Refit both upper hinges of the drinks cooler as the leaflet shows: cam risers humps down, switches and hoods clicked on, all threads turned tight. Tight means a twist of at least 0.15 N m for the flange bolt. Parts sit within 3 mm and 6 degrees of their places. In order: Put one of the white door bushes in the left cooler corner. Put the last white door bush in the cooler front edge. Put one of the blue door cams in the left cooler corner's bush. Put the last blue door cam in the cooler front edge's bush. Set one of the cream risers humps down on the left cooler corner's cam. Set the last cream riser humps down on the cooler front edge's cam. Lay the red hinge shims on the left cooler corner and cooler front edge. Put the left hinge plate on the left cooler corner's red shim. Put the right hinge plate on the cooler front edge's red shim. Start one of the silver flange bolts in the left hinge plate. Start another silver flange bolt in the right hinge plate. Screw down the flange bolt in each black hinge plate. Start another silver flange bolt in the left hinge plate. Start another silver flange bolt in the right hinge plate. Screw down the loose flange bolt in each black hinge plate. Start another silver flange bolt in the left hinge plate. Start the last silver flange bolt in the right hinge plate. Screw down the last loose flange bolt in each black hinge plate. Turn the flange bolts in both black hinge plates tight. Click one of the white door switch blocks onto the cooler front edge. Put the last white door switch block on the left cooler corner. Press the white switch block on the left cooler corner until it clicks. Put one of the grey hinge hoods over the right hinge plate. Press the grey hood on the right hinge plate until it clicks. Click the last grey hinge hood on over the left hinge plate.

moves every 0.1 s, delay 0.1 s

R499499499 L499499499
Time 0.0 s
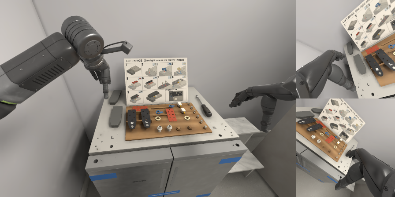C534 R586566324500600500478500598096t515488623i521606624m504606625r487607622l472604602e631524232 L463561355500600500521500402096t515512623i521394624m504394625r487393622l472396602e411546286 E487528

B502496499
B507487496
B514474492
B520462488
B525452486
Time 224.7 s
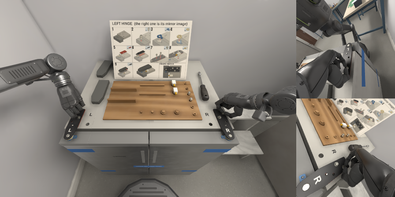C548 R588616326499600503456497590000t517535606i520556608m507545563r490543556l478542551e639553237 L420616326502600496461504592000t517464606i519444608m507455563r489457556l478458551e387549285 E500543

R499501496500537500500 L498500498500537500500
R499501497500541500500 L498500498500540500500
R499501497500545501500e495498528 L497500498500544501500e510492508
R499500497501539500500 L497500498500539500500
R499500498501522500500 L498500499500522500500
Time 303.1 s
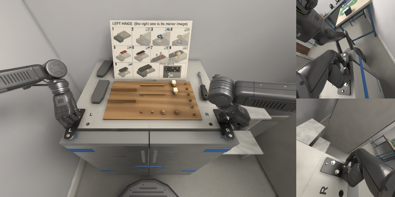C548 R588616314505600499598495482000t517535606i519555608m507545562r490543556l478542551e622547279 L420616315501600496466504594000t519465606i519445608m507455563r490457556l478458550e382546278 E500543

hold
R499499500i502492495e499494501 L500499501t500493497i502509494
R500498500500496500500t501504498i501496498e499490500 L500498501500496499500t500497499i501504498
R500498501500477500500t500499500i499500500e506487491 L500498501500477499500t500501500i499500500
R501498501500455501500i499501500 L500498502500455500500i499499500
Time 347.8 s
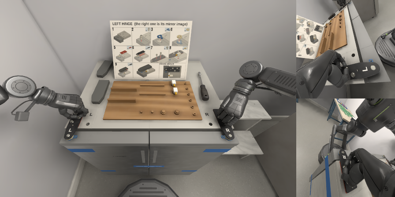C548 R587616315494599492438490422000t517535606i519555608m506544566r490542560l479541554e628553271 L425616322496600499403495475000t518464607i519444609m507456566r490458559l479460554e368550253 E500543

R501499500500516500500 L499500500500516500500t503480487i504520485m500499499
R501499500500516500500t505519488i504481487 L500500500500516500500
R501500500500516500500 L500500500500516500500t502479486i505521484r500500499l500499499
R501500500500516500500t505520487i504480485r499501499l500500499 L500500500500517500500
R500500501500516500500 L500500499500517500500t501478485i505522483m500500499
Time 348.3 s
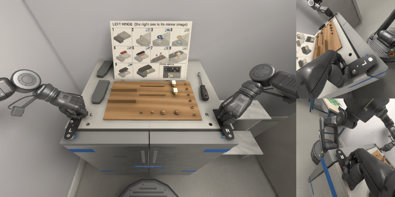C548 R587616315492599494419490442000t515535606i519555608m506544566r490542559l478541553e631553265 L425616322495600500400495502000t520464607i518444609m507455565r490458558l478459553e371549260 E500543

R500500501500516500500t507521486i505479484m500500499 L499500499500513500500
R500500501500516500500 L499501499500507500500t501477484i506523481
R500500501500513500500t507522485i505478483r500500499l501501500
Lt500476483i506524480m500500499r500500499
Rt508523483i505478481m500501499l500501499
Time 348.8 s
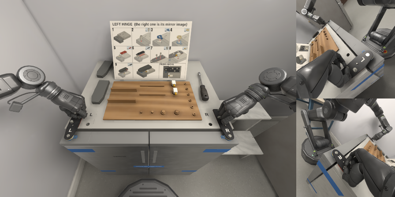C548 R587616315491599495408490462000t514535606i519555609m506544565r490542558l478541552e634554259 L425616322496600501401495516000t522464607i518444609m507455565r490458558l478459552e372549262 E500543

R500500501501501500500 Lt500475482i506525479
Rt508524482i505477480e500496501
Lt500474480i507526477r500499499l500500499
Rt509525481i506476479r500501499
hold
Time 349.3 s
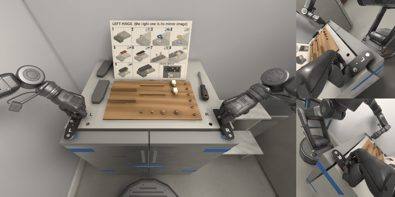C548 R587616315491599496407490464000t514536606i519556609m506545564r490542557l478542551e634552259 L425615322496600501401495516000t522464607i518444609m507455564r490457557l478459552e372549262 E500543

R500500501500501500500 L499501499500501500500e501497502
R500500501500506500500 L500501499500506500500
R500500501500510500500 L500501499500510500500
R500500501500509500500 L500501499500508500500
Lt499474480i507527476m500500499
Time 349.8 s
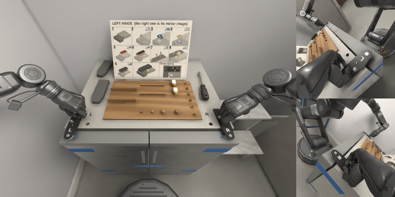C548 R587616315491599497405490470000t514536606i519556609m506545564r490543556l478542551e635552257 L426615322496600501403495523000t522464607i518444609m507455564r490457556l478459551e372548263 E500543

hold
hold
R500500501500506500500 L499501499500506500500
R500500501500510500500 L499501499500510500500
R500500501500509500500t510526480m500500499r500500499 L500501499499509500500
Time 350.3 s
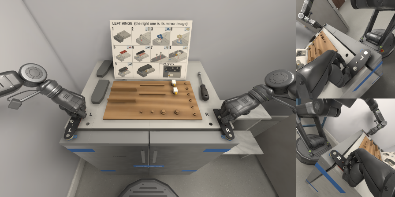C548 R587616315490599497403490477000t514536606i519556609m506545564r490543556l478542551e636553254 L426615322496600502405495530000t522464607i518443609m507455563r490457556l478459551e373548265 E500543

hold
L499501499500501500500
hold
hold
R500500501500506500500 L499501499500505500500
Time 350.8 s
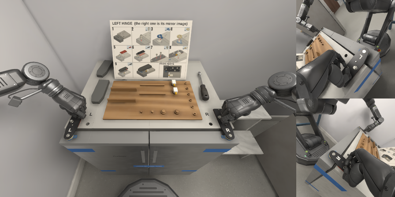C548 R587616315490599498402490482000t514536606i519556609m506545563r490543556l478542551e636553253 L426615322496600502406495535000t522464607i518444609m507455563r490457556l478459551e374548266 E500543

R500500502500510500500 L499501499500510500500
R500500502500509500500 L499501499500509500500t497474480i507527475
hold
hold
hold
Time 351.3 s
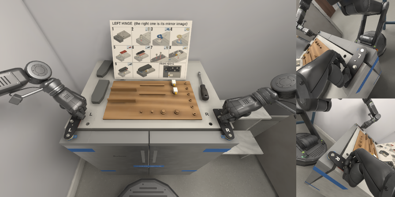C548 R587616315490600498401490491000t513536606i519556609m506545563r490543556l478542551e637553251 L426615322496600502410496544000t522464607i518444609m507455563r490457556l478459551e375548268 E500543

R500499502t507515491i503486490 L500500500t498485491i504516489
R500498502t500501500i500499500 L500499500500499500500t501500500i500501500
R500495502501500499500t500499500i500501500 L499496501499492500500t501501500i500499500
R498492504501497498500t500498500i500502500 L498493501499484499500t501502500i500498500
R493491507501493496500t500497500i500502499 L497493502500473498500t500503500i500497500e490496479
R488494510501488493500t501494500i499506499m500499504r500498504l501498502 L496495503500465497500t498505499i499494499m500501503r500501502l500500501
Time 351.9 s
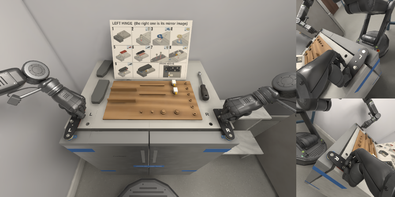C549 R587614316492600499401492489001t514535606i519557609m506545563r490543556l478542551e636552252 L425614321497600501405496530002t522465607i518443609m507455563r490457556l478459551e372548263 E500543

R487497511502487492500t502497500m500499506r500499503l500499502 L494496503500460497500t497504499m500501507r500503504l500501503
R487501511502487492500t503499500r500498507l501498506 L493498503500459497500t497502500m500501509r500503505l501503504
R491504507501491494500m500500506l500500504 L494498504501459497500t497500500i500499499r500501506l501502505
R496506503501494496500m500500505r500500504l501499503 L495499504502459497500m499500505r500500504l501500503
Rt501500500m500500505r500500502l500500502 L495499503502458497500r500499503l501500503
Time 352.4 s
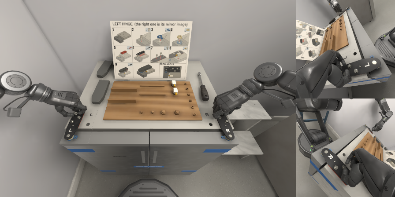C548 R582614321503600501404503471007t516532606i518563608m506544569r490541562l478540556e632551262 L423613324501600500405501469007t519469607i518437608m507457571r490460561l478461555e368550250 E500543

Rm500500502r500500502 L495499502502459497500r500500502l500500503
R500499499m500500502l500500502 L495499502502461498500r500500502l500500502
Rr500500502 L495499503502463498500i500501500l500500502
Rr500499501 L496500503502464499500
L496501503502464499500
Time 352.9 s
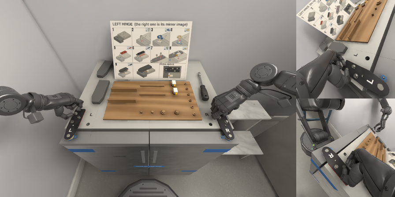C548 R582615321505600501405505469007t517532606i518563608m507544574r490541565l478539559e632551264 L420613326503600505452506413007t518469607i518437608m506457574r490459565l479461559e365553238 E500543

L497503503503466500500
L498504502503472500500
L499504501502481500500
L499502501501490500500
hold
